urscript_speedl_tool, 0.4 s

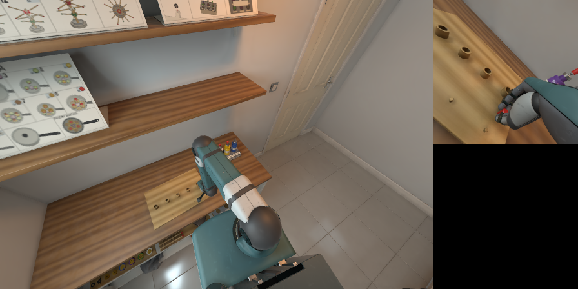R -105 1029 438, 0 100 0, -52 0 85, 9, tips 15 35 125, 21 56 126, 4 60 125. Base. Camera 1059, 0 76 65, 100 0 0

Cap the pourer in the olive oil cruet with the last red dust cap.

speedl(in_tool([0.000, 0.000, 0.000, 0.00, 0.00, 0.00]), a=5)
rq_move(255)
set_thumb([0.000, 0.018, -0.008])
set_index([-0.002, -0.014, -0.005])
set_middle([-0.001, -0.011, -0.003])
set_base([0.000, 0.000, 0.000])
